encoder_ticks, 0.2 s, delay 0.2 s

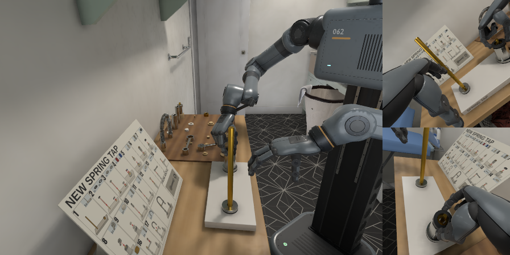R joints -2 58 -30 123 34 -47 47, 484 -203 115, -5 30 -95, 99 12 -2, 24, tips 17 17 124, 26 71 125, 6 45 63, -14 43 57. L joints 20 44 -42 119 34 -48 15, 541 46 185, 19 -18 -97, -68 69 -26, 96, tips 17 13 122, 29 -106 123, 6 -107 125, -18 -107 121. Torso joints 777. Base. Camera 983 374 570, -46 -78 -42, -85 53 -6
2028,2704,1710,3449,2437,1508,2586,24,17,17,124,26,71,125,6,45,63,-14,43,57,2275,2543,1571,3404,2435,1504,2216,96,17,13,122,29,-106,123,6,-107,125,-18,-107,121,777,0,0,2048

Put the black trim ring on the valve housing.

2027,2701,1707,3445,2434,1512,2585,29,17,14,124,26,74,125,6,44,64,-13,43,57,2275,2543,1571,3404,2436,1504,2216,96,17,13,122,29,-106,123,6,-107,125,-18,-107,121,777,0,0,2048
